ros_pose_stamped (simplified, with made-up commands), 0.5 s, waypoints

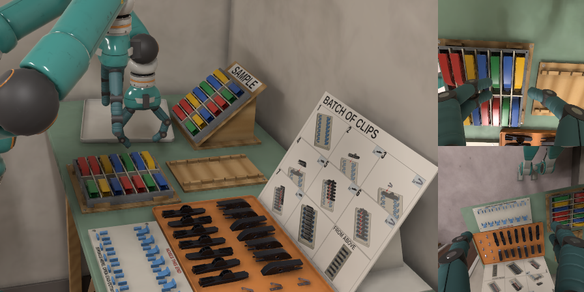R 382 -255 1112, 0 0 -100, 0 100 0, 126, tips 0 -75 146, 12 74 147, -12 74 147. L 473 132 888, 0 0 -100, 99 13 0, 55, tips 0 35 136, 12 -37 141, -12 -38 141. Base. Camera 313 -1398 1545, 21 89 -40, 98 -20 5
right_pose: {position: {x: 0.3820, y: -0.2551, z: 1.1124}, orientation: {x: -0.001, y: -1.000, z: 0.000, w: 0.002}}
right_gripper: {position: 0.1261}
right_thumb: {thumb_x: 0.0000, thumb_y: -0.0749, thumb_z: 0.1456}
right_index: {index_x: 0.0115, index_y: 0.0737, index_z: 0.1467}
right_middle: {middle_x: -0.0115, middle_y: 0.0736, middle_z: 0.1467}
left_pose: {position: {x: 0.4728, y: 0.1318, z: 0.8876}, orientation: {x: -0.659, y: -0.752, z: 0.000, w: 0.001}}
left_gripper: {position: 0.0555}
left_thumb: {thumb_x: 0.0000, thumb_y: 0.0348, thumb_z: 0.1356}
left_index: {index_x: 0.0115, index_y: -0.0375, index_z: 0.1407}
left_middle: {middle_x: -0.0115, middle_y: -0.0381, middle_z: 0.1408}
base: {forward: 0.0000, left: 0.0000, turn_left: 0.000}

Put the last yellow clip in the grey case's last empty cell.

right_pose: {position: {x: 0.3818, y: -0.2552, z: 1.1125}, orientation: {x: -0.001, y: -1.000, z: 0.000, w: 0.002}}
right_index: {index_x: 0.0115, index_y: 0.0736, index_z: 0.1468}
left_pose: {position: {x: 0.4271, y: 0.0943, z: 0.9434}, orientation: {x: -0.659, y: -0.752, z: 0.000, w: 0.002}}
left_gripper: {position: 0.0840}
left_thumb: {thumb_x: 0.0000, thumb_y: 0.0508, thumb_z: 0.1452}
left_index: {index_x: 0.0115, index_y: -0.0508, index_z: 0.1465}
left_middle: {middle_x: -0.0115, middle_y: -0.0502, middle_z: 0.1465}
